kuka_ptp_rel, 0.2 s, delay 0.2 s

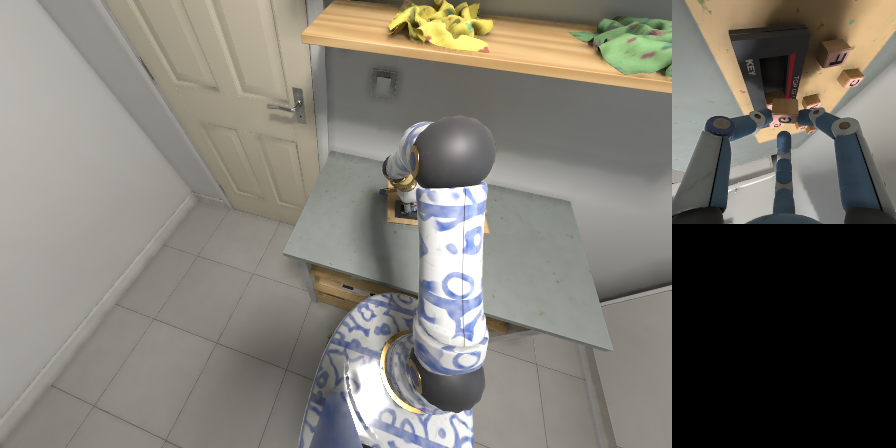R joints -28 37 -11 107 -49 36 83, 572 43 80, 35 -45 -82, 83 -26 49, 26, tips 0 -22 146, 19 14 146, -15 9 144. Torso joints 533. Base. Camera 5 172 723, 51 16 -85, 30 -95 0

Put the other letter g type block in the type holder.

PTP_REL {A1 -0.31, A2 0.68, A3 -0.20, A4 -0.08, A5 -0.24, A6 -0.38, A7 0.67}
GRIP(11.2)
